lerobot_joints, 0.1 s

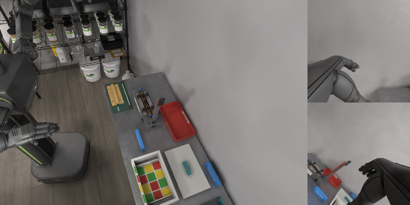R joints 146 96 -91 113 112 -74 0, 380 -369 1344, 44 24 -87, 76 41 50, 81, tips 13 -10 103, 18 89 104, 3 90 105, -11 90 102, -24 88 86. L joints 39 113 8 108 101 -69 66, 401 410 1417, 54 -34 -77, -75 -60 -27, 81, tips 13 11 103, 20 -89 104, 5 -90 105, -8 -34 56, -18 -32 50. Torso joints 758. Base. Camera 706 -698 1978, 9 59 -80, 100 -6 7
{"right_j1.pos": 146.1, "right_j2.pos": 96.3, "right_j3.pos": -91.4, "right_j4.pos": 113.2, "right_j5.pos": 112.5, "right_j6.pos": -74.3, "right_j7.pos": -0.2, "right_grip.pos": 100, "right_thumb_x.pos": 12.5, "right_thumb_y.pos": -10.4, "right_thumb_z.pos": 103.3, "right_index_x.pos": 17.7, "right_index_y.pos": 89.0, "right_index_z.pos": 104.3, "right_middle_x.pos": 3.3, "right_middle_y.pos": 89.6, "right_middle_z.pos": 105.3, "right_ring_x.pos": -10.5, "right_ring_y.pos": 89.9, "right_ring_z.pos": 102.2, "right_little_x.pos": -23.7, "right_little_y.pos": 87.8, "right_little_z.pos": 85.8, "left_j1.pos": 38.8, "left_j2.pos": 113.1, "left_j3.pos": 7.8, "left_j4.pos": 107.5, "left_j5.pos": 100.9, "left_j6.pos": -69.2, "left_j7.pos": 66.0, "left_grip.pos": 100, "left_thumb_x.pos": 12.7, "left_thumb_y.pos": 10.6, "left_thumb_z.pos": 103.2, "left_index_x.pos": 19.9, "left_index_y.pos": -88.9, "left_index_z.pos": 104.3, "left_middle_x.pos": 5.3, "left_middle_y.pos": -89.5, "left_middle_z.pos": 105.2, "left_ring_x.pos": -8.5, "left_ring_y.pos": -33.8, "left_ring_z.pos": 55.7, "left_little_x.pos": -18.2, "left_little_y.pos": -32.3, "left_little_z.pos": 50.2, "t1.pos": 757.6, "forward.pos": 0.0, "left.pos": 0.0, "turn_left.pos": 0.0}

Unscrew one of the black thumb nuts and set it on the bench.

{"right_j1.pos": 146.1, "right_j2.pos": 96.1, "right_j3.pos": -91.3, "right_j4.pos": 113.1, "right_j5.pos": 112.4, "right_j6.pos": -74.4, "right_j7.pos": -0.2, "right_grip.pos": 100, "right_thumb_x.pos": 12.5, "right_thumb_y.pos": -10.3, "right_thumb_z.pos": 103.3, "right_index_x.pos": 17.8, "right_index_y.pos": 89.0, "right_index_z.pos": 104.3, "right_middle_x.pos": 3.3, "right_middle_y.pos": 89.6, "right_middle_z.pos": 105.3, "right_ring_x.pos": -10.6, "right_ring_y.pos": 89.9, "right_ring_z.pos": 102.2, "right_little_x.pos": -23.7, "right_little_y.pos": 87.8, "right_little_z.pos": 85.8, "left_j1.pos": 54.3, "left_j2.pos": 104.5, "left_j3.pos": -10.6, "left_j4.pos": 115.7, "left_j5.pos": 92.8, "left_j6.pos": -69.0, "left_j7.pos": 76.8, "left_grip.pos": 100, "left_thumb_x.pos": 12.7, "left_thumb_y.pos": 10.4, "left_thumb_z.pos": 103.3, "left_index_x.pos": 19.9, "left_index_y.pos": -89.0, "left_index_z.pos": 104.3, "left_middle_x.pos": 4.8, "left_middle_y.pos": -89.6, "left_middle_z.pos": 105.2, "left_ring_x.pos": -8.5, "left_ring_y.pos": -34.0, "left_ring_z.pos": 55.7, "left_little_x.pos": -18.0, "left_little_y.pos": -32.7, "left_little_z.pos": 50.3, "t1.pos": 756.7, "forward.pos": 0.0, "left.pos": 0.0, "turn_left.pos": 0.0}
